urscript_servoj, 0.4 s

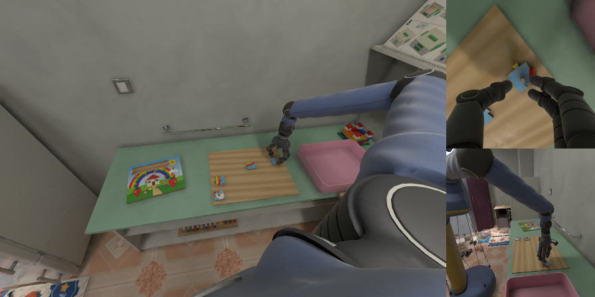R joints 88 76 -122 91 -55 -2 -98, 590 -725 59, 1 0 -100, -92 -38 -1, 32, tips 0 -28 177, 15 27 178, -15 26 178. Torso joints 820. Base. Head -31 45. Camera 125 -52 897, 60 -36 -71, -51 -86 0
servoj([1.5373, 1.3351, -2.1269, 1.5837, -0.9679, -0.0269, -1.7190])
rq_move(202)
set_thumb([0.000, -0.028, 0.177])
set_index([0.015, 0.027, 0.178])
set_middle([-0.015, 0.026, 0.178])
set_torso([0.820])
set_base([0.000, 0.000, 0.0000])
set_head([-0.5370, 0.7863])

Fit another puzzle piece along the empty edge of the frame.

servoj([1.5208, 1.3306, -2.1284, 1.5772, -0.9504, -0.0273, -1.7199])
rq_move(217)
set_thumb([0.000, -0.023, 0.177])
set_index([0.015, 0.023, 0.178])
set_middle([-0.015, 0.021, 0.178])
set_base([0.000, 0.000, -0.0002])
